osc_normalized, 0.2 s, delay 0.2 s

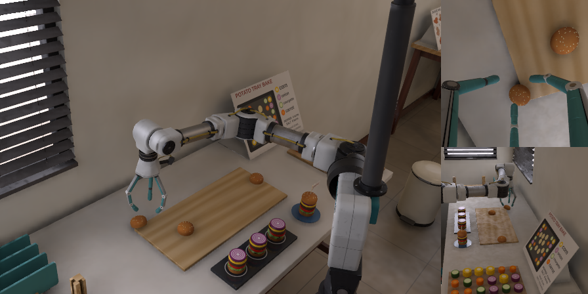R 686 -62 68, 0 1 -100, -25 97 1, 68, tips 0 -41 199, 35 20 199, -35 20 199. Base. Camera 204 1060 1113, 18 -82 -54, -96 -27 9

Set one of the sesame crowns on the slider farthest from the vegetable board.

[0.000, 0.005, 0.001, 0.000, 0.000, 0.000, 0.22, 0.000, 0.000, 0.000, 0.000, 0.000, 0.000, 0.000, 0.000, 0.000, 0.015, 0.030, -0.001]
